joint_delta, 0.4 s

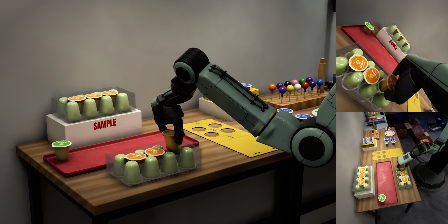R joints -5 22 102 -30 -93 19, 673 -52 92, -7 -22 -97, 88 -47 5, 23, tips 19 26 148, 20 82 149, 8 54 76, -13 51 67. Torso joints 624. Camera 9 1258 588, 44 -85 -28, -89 -46 -1

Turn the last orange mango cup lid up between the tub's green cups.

R499470473497560534486t500502500i500498500m500500500r500501500
